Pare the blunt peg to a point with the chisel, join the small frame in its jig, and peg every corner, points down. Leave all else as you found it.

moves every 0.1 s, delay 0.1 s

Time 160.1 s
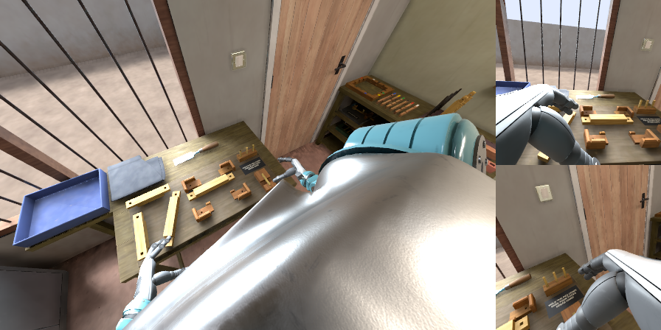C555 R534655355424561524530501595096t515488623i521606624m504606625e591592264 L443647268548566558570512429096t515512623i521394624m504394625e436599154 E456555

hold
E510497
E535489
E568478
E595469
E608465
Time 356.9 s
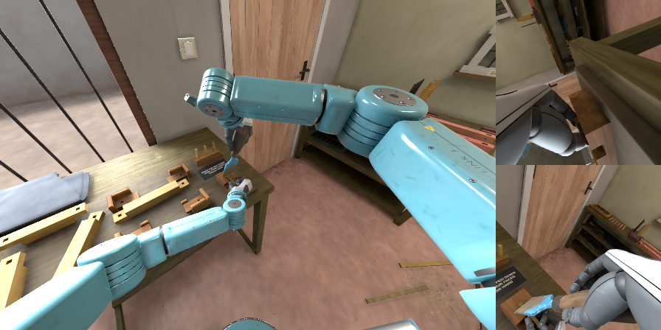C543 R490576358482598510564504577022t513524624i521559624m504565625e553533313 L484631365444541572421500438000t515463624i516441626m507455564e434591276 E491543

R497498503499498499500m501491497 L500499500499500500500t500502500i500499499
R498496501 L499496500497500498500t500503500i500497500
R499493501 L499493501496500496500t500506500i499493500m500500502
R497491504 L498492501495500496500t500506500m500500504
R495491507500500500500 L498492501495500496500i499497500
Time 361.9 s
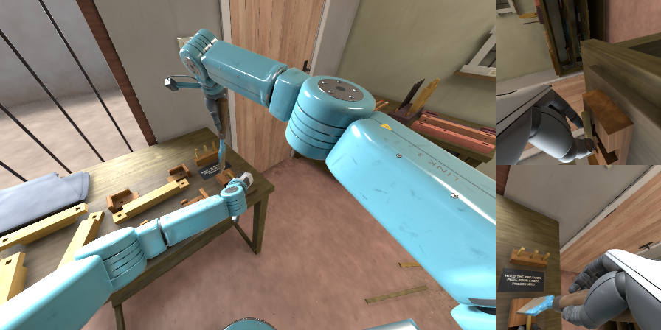C543 R475567373508599491498509600021t513525624i521559624m503565626e527528305 L486627367448553567421500438011t515471624i515435626m506456574e434588278 E491543

R489499501500481496500
R489499500500481496500
R490499499500481496500
R493499498500481497500
R495499497500480497500
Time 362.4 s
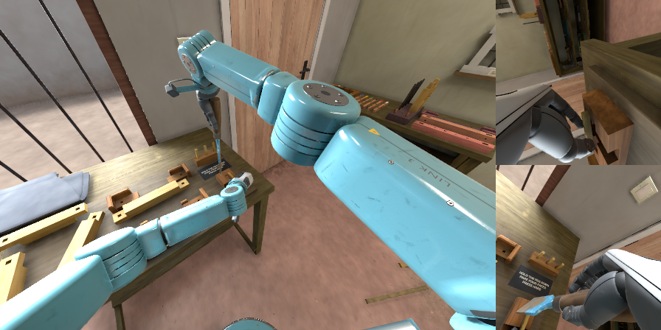C543 R470568374517598495464511593021t513526624i521559624m503565626e521528302 L486627367448553567421500438011t515471624i515435626m506456574e434588278 E491543

R497499496500480498500
R497500495500481498500
R497500494500481499500
R497500494501481499500e516501507
R499499495501482499500e513500506
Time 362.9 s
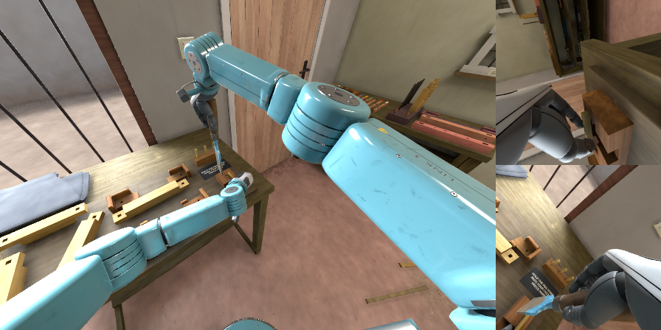C543 R468568372521598502434512574021t513526624i521559624m503565626e526530305 L486627367448553567421500438011t515471624i515435626m506456574e434588278 E491543

R499499496500487499500e506499502 L500500500
R499499497500491500500e502498501 Le499497502
hold
R500498500500499500500m502489495
R500499499
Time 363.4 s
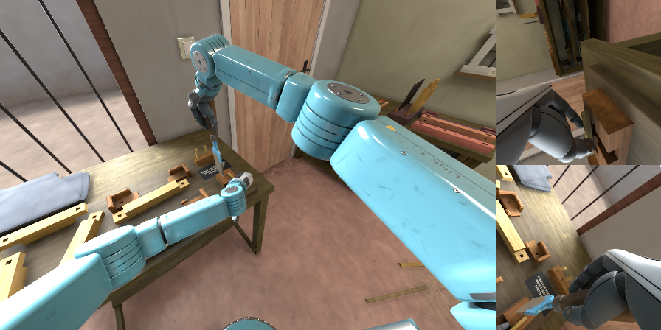C543 R468569371521597507422513561021t513526624i521559624m503565626e530530307 L486628367448553567421500438011t515471624i515435626m506456574e434587279 E491543

hold
hold
hold
L501502500
L501505501500499500500
L501505501
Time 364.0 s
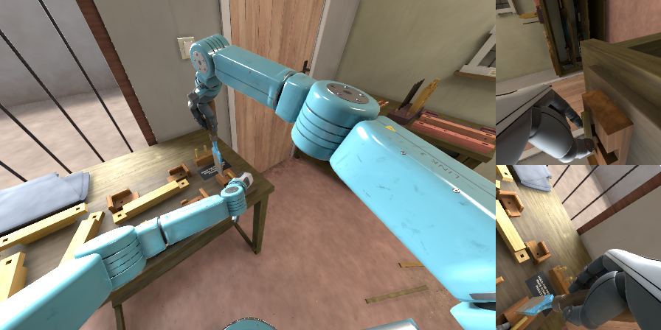C543 R468569371521598507422513562021t513525624i521558624m505565626e530530307 L486628367448553567421500438011t515471624i515435626m506456574e434587279 E491543

L501504500
hold
hold
hold
Lt500495500i501505500
hold
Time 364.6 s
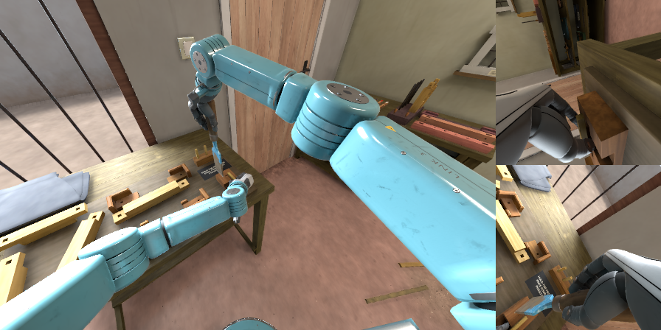C543 R468569371521598507422513562021t513525624i521558624m505565626e530530307 L486630367447553566422500438011t515471624i515435626m506456574e436588278 E491543

Li500506500
Lt499500500i500501500
Lt500494498i500507498m500500499
Lt500499500i500502500m500500501
Lt501497499i501504499m500501500
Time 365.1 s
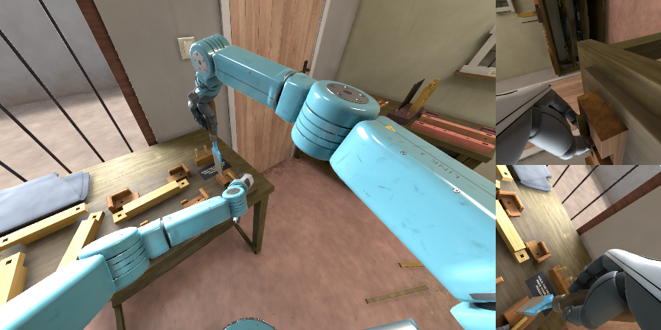C543 R468569371521598507422513562021t513525624i521558624m505565626e530530307 L486630367447553566422500438002t515466624i516441625m506456574e436588278 E491543

Lt501490497i502511496m500500497
Lt502483494i503517493m500500497
Lt501486495i502514494m500500497
Li502513495m500500497
Lt501488496i502512495m500500497
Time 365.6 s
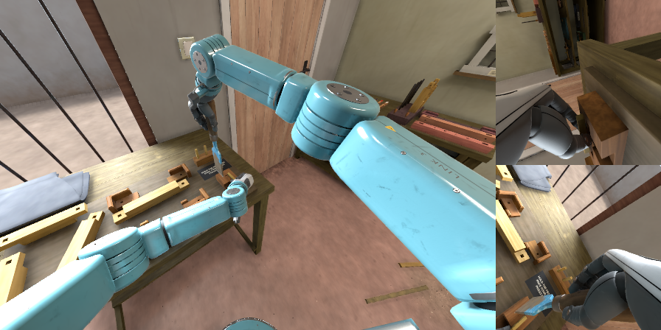C543 R468569371521598507422513562021t513525624i521558624m505565626e530530307 L486630367447553566422500438000t515464623i516444624m506456571e436588278 E491543

L498499499502500497500i502511496m500500497
L496498497506501492500t501489496m500500497
Rt503523493i499492497m500488495 L493499495509501488500t501489497m500500497
L493500495511500487500t501490497i501510496m500500497
L495501496509500490500m500500497
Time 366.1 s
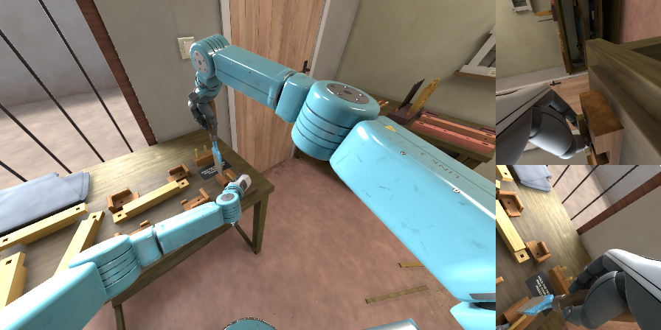C543 R468569371521598507422513562021t513525625i521559624m504565625e530530307 L485629366454553571422515439000t515464624i516444625m506456566e431591275 E491543

L498502498t501491497i501509497
L499502499t501492497i501508497m500499498
L498501499500500500500
L497500498t501493498i501508497
Lt501492498
